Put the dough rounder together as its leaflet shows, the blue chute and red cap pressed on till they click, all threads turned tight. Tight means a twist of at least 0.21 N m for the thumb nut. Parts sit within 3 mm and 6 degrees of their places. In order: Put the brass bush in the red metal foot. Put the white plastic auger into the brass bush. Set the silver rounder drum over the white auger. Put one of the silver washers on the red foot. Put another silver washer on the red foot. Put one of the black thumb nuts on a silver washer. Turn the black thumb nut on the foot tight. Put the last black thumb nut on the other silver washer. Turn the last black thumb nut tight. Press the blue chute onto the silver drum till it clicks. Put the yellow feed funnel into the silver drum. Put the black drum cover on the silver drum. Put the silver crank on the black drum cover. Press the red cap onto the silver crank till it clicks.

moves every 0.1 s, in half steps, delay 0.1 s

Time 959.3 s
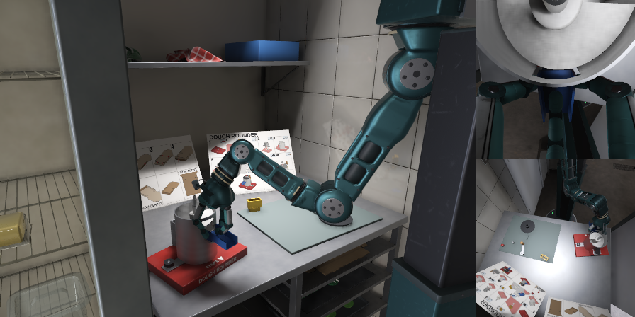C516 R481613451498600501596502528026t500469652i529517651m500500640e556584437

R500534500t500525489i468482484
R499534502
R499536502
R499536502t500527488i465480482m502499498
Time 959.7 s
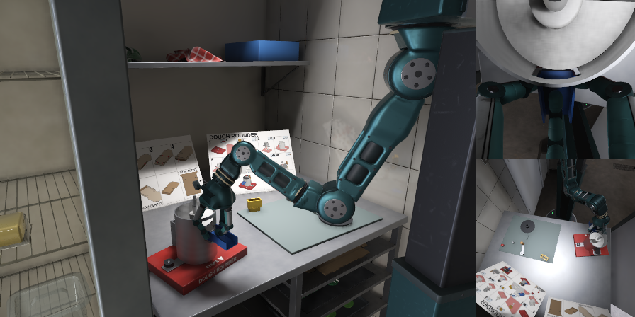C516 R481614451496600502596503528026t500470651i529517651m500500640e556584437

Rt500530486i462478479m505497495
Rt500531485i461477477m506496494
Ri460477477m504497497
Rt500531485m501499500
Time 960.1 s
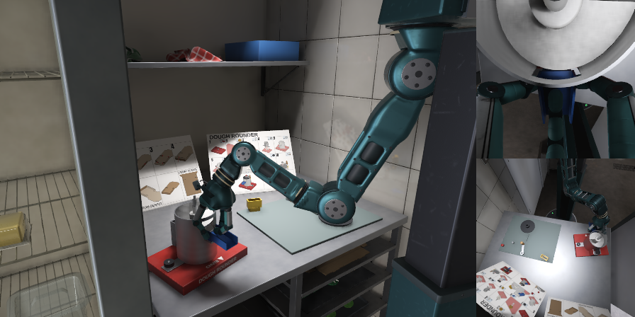C516 R481614451496600502596503528029t500470651i529517650m505497635e556584437

R501532503
R501524503
R501516503t500530486i461478478m499501501
R501510503
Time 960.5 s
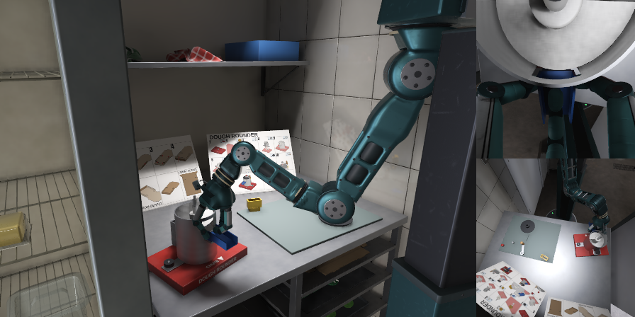C516 R481614451497600502596502528030t500470651i529517651m505497636e556584437

R502508501
R502508501498500496500i462478478m499501501
Rt500529487i463479479
hold
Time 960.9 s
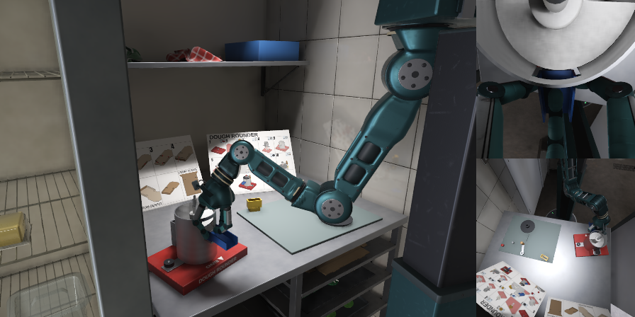C516 R481614451498600501596501528029t500470651i529517651m504498637e556584437

Ri464479480m499501501
Rt500515495i480488493
R502506501t500501500i499500500m501500500
Rt500499500i501500500m500500499
R499506502t500499500m499501500
R499492502500500500500t500499499i501500500m498501500
R501470503t500498500i502501500m495503502
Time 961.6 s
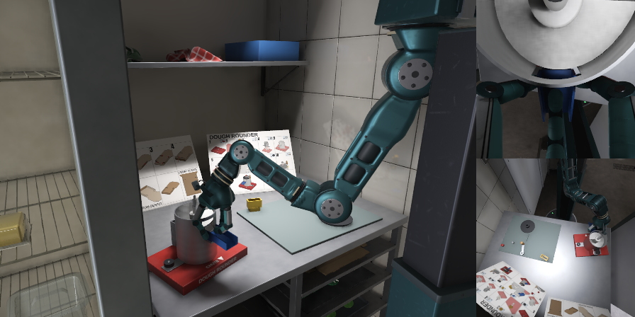C516 R481614451499600500596501528032t500467652i531518651m503498637e556584438

R508456507502490501500t500491500i508505500m481511509
R521458515502472501500t500483501i513508501m467519513
R535468531507450504500i512507501m465520512
R545476549514430508500t500493500i506504500m474515506
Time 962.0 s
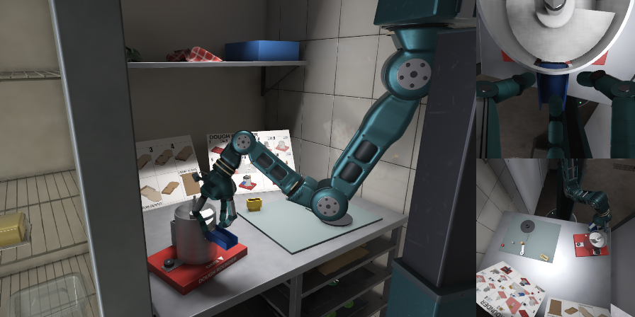C516 R484606454498600502591501541061t500453652i541523652m480512648e554583441

R545488565524424510500t500501500i501500500m485509502
R537502578534428514500t500502500i498499500
R526518584542436512500
R514532581547442507500m498501500
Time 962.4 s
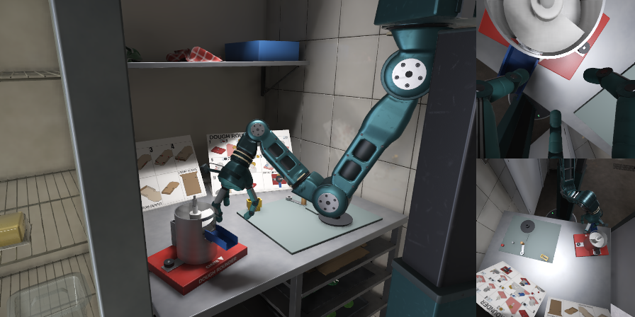C516 R492604469484597518558495582080t500451652i543525652m460523652e560584445

R506538574550444502500
R503538568550444498500
R504536563550442495500
R504534559547438491500
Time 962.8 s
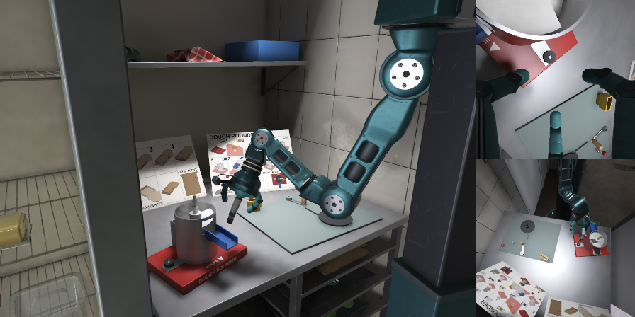C516 R493612485470586541520464591080t500451652i543525652m459524652e564585444

R507530554545436488500
R507526551543434484500
R509522547539434479500
R509520547537432473500
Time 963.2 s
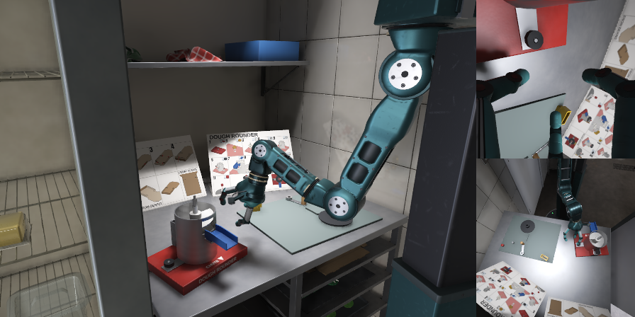C516 R495618497455575549474437573080t500451652i543525652m458524652e565586444

R510516546532430470500
R511514544529430468500
R512510545525430466500
R514506546523430462500
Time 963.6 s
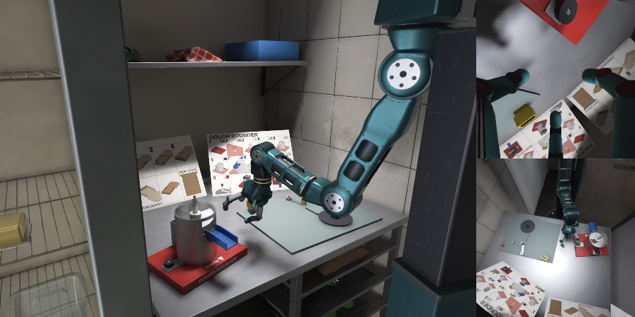C516 R497621507448575541432435533080t500451652i543525652m458524652e563584449

R516506547521428461500
R515504549519426460500
R516500550518424459500
R517498553517422461500
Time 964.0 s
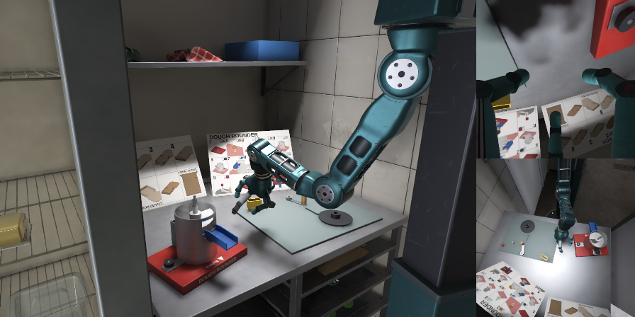C516 R500622517453584525412457480080t500451652i543525652m458524652e558580456

R518498555517422461500
R518498555517422461500
R516496559517420461500
R517496564516420463500
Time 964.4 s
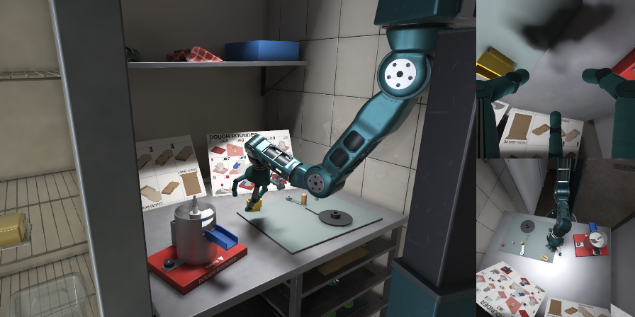C516 R504622529468594512432486429080t500451652i543525652m458524652e555575463

R517496569516420465500
R516496573519420469500
R514496577520422470500
R513496578524426472500
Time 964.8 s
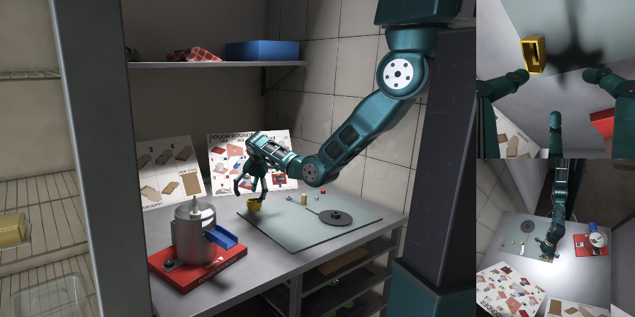C516 R508622544487599510483508402080t500451652i543525652m458524652e554571471

R512500566521440480500
R507510542514464488500
R504512521508482495500
hold
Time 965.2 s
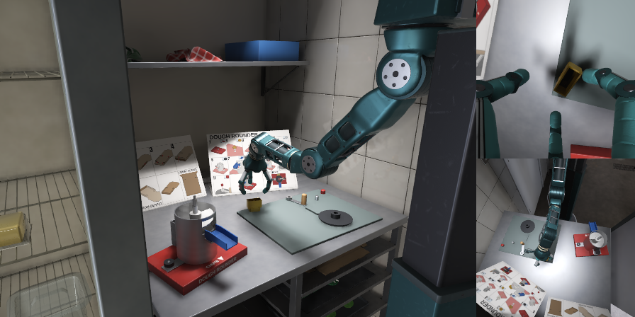C516 R511622557495598519522520404080t500451652i543525652m458524652e555568475

R500502500
hold
R501502498500500500500
R501512498
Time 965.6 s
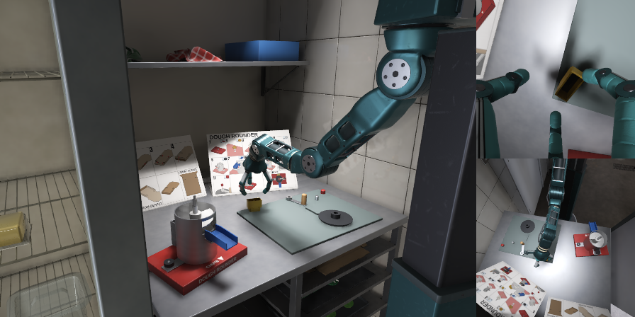C516 R511623557495598520523520405080t500451652i543525652m458524652e555568475

R499532497
R498544499501500498500
R500546500
R500536500
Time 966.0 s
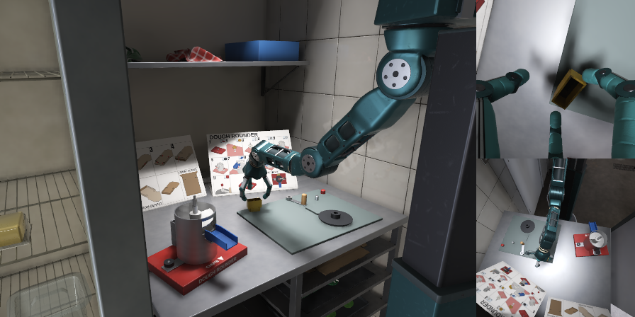C516 R511631557496598520524521405080t500451652i543525652m458524652e555568475

R500522500
R501508503
hold
R500500500
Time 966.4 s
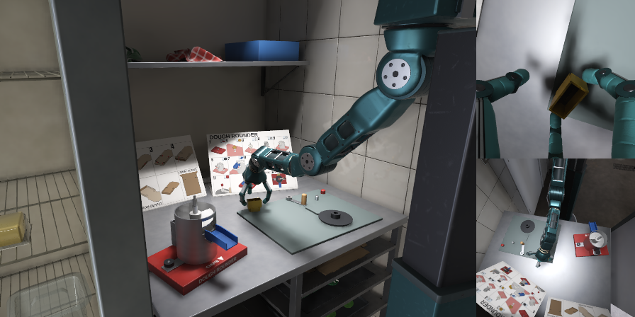C516 R511634557495598520524521405080t500451652i543525652m458524652e554567476

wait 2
Rt500506500i495497500m505497500
Rt500511500i490494500m509495500
Rt500512500i490494500m510494500
Rt500502500i497498500m503499500
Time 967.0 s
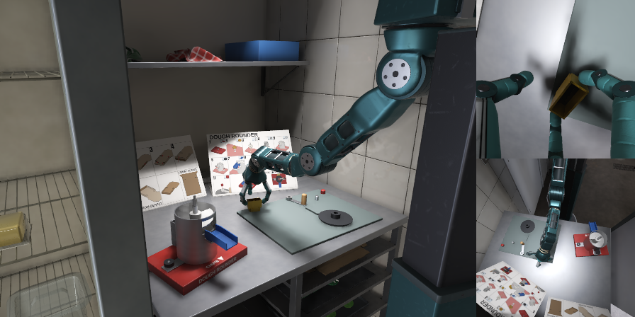C516 R511634557495598520524521405064t500461652i536521653m464521652e554567476

Rt500502499i494497499m506497499
Rt500505498i489494497m511494497
Rt500508498i486492496m514492496
hold
hold
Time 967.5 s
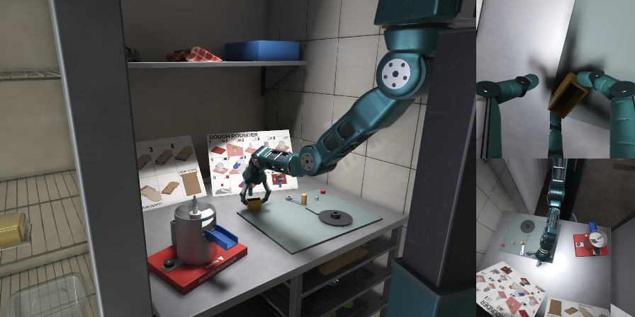C516 R511634557495598520524521405058t500468650i535520652m465520652e554567476

hold
hold
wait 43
R499478497
R492456490499498502500
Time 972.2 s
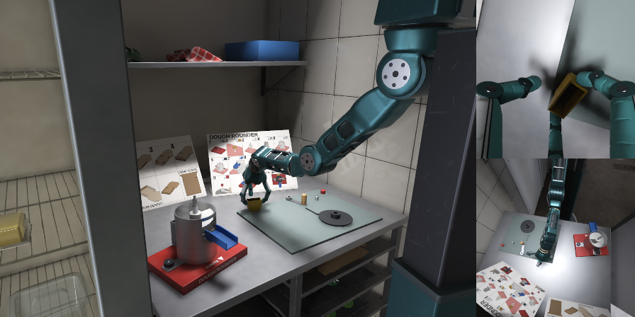C516 R511632557495598520523521405057t500469650i535520652m465520652e555568475

R466442472500492500500
R436442454500484500500
R410446448498482499500
R395452450498482499500
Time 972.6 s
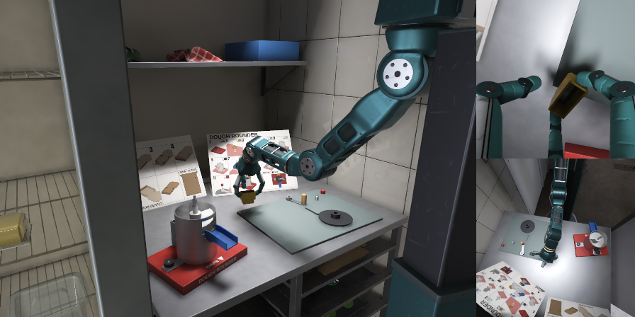C516 R499620549493598519532521408057t500469650i535520652m465520652e551569471

R388458453498480499500
R389464451498480499500
R394464443499482502500
R402464431499482502500
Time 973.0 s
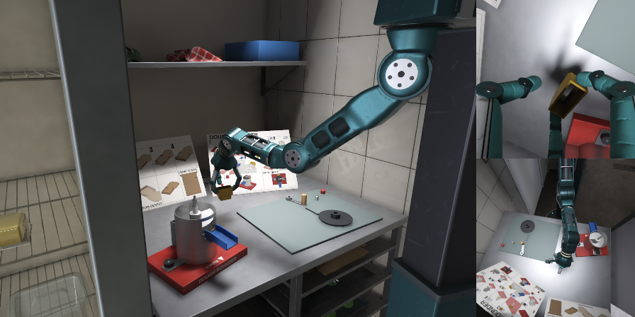C516 R475612538491598518545520413057t500469650i535520652m465520652e538561469

R414464417500482500500
R424462405500482500500
R440464395500480500500
R453466389499480502500
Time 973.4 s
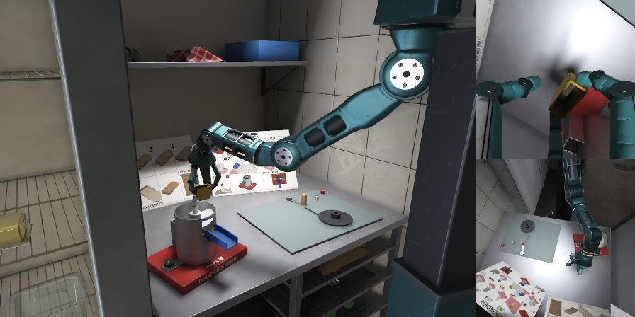C516 R458604518489598517557520420057t500469650i535520652m465520652e531560461

R462468386499480502500
R462470386500480500500
R456478391500480500500
R451492407500482500500
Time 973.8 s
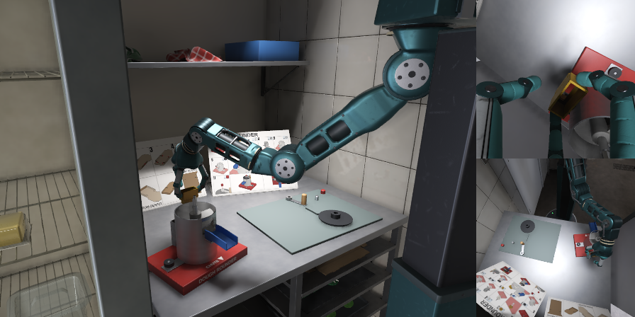C516 R449598493486598515568521430057t500469650i535520652m465520652e529563450

R465516441500488500500
R484532476
R497526498
R499508502
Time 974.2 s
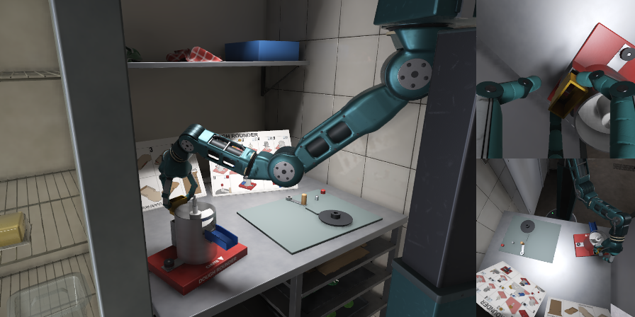C516 R444602485485598515572521433057t500469650i535520652m465520652e527563446

R502500501
hold
hold
hold
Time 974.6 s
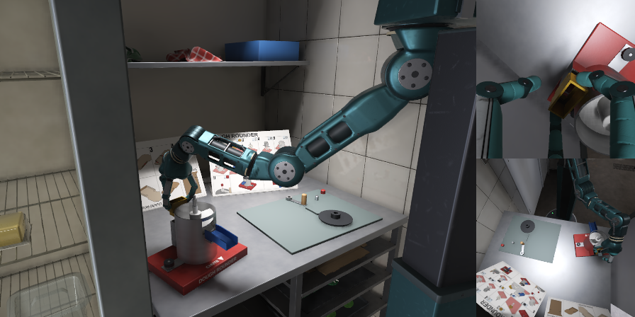C516 R444602485485598515572521433057t500469650i535520652m465520652e527563446

hold
hold
hold
hold
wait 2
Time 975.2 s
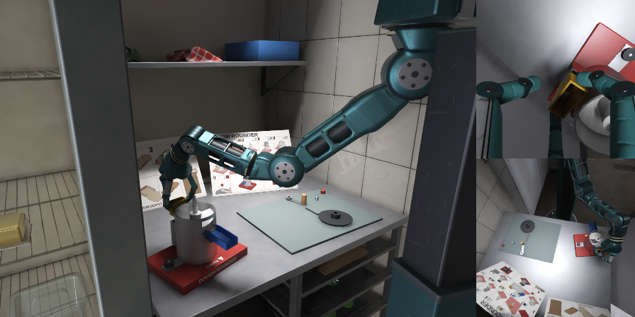C516 R444603485485598514572521433057t500469650i535520652m465520652e527563446

hold
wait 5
R501508498501498494500
R503516495504498486500
R502516492508498486500
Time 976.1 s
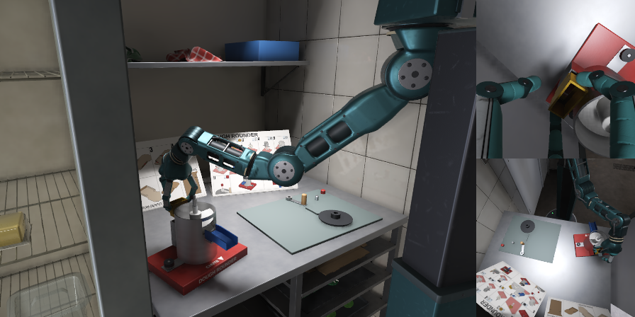C516 R445604485490598516573518434057t500469650i535520652m465520652e526561446

R501514491510500487500
R500512493507500492500
R499508497504500498500
R500506500
